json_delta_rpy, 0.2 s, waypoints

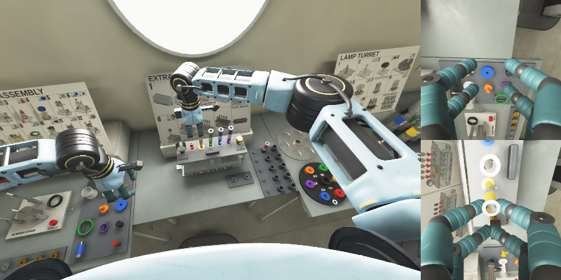R 494 20 240, -5 -2 -100, -99 -10 5, 7, tips 18 -12 129, 19 12 131, -19 5 128, -19 -5 128. L 317 244 220, 0 0 -100, -99 -12 0, 32, tips 19 24 131, 19 -24 131, -19 -24 131, -19 23 131. Base. Head -5 55. Camera 125 -5 718, 57 -5 -82, -9 -100 0

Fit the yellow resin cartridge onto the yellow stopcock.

{"right": {"position": {"x": 0.3, "y": 0.4, "z": -1.8}, "grip": 0.00, "thumb": {"thumb_x": 0.0, "thumb_y": 25.2, "thumb_z": -14.2}, "index": {"index_x": 0.0, "index_y": -40.8, "index_z": -33.8}, "middle": {"middle_x": 0.0, "middle_y": -31.8, "middle_z": -25.9}, "ring": {"ring_x": 0.0, "ring_y": 31.9, "ring_z": -25.0}}, "left": {"position": {"x": 0.3, "y": 0.3, "z": -0.2}, "grip": 0.28, "thumb": {"thumb_x": 0.0, "thumb_y": -0.1, "thumb_z": 0.0}, "index": {"index_x": 0.0, "index_y": 0.2, "index_z": 0.0}, "middle": {"middle_x": 0.0, "middle_y": 0.3, "middle_z": 0.1}, "ring": {"ring_x": 0.0, "ring_y": 0.3, "ring_z": 0.0}}, "base": {"forward": 0.2, "left": 0.0, "turn_left": 0.0}, "head": {"pan": -0.2, "tilt": -0.1}}
